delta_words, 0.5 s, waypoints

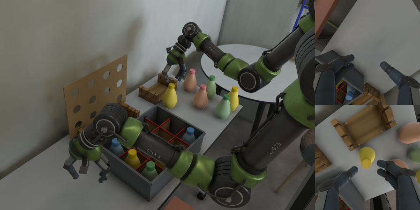R 134 735 1155, 0 100 0, 86 0 50, 43, tips 0 -31 146, 12 30 146, -12 30 147. L -152 712 546, 0 100 0, -100 0 -2, 60, tips 0 39 146, 12 -38 147, -12 -38 146. Base. Camera 898, 5 62 79, 100 -8 0

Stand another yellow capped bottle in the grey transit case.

R down 27 near 2 tipaway 0t500500500i500500500m500500500 L right 0 open 1t500500500i500501501m500500501 B500500500
